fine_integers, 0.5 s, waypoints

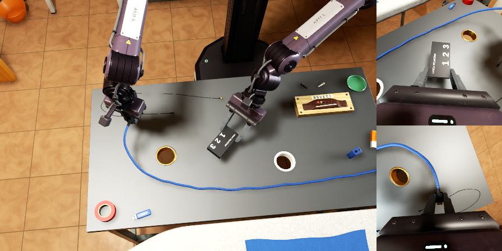R 570 -522 88, 0 0 -100, -45 -89 0, 19. L 633 -206 52, 47 -48 -74, -72 -70 0, 51. Camera 1031 -364 1027, -41 2 -91, 9 100 -2
56998,-52224,8829,-30533,7343,-61,1879,63342,-20632,5151,24850,-10519,9531,5125

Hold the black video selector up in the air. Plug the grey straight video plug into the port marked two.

57309,-44344,11769,-25786,17994,-41,0,62104,-20735,9073,25184,-9917,9723,4147
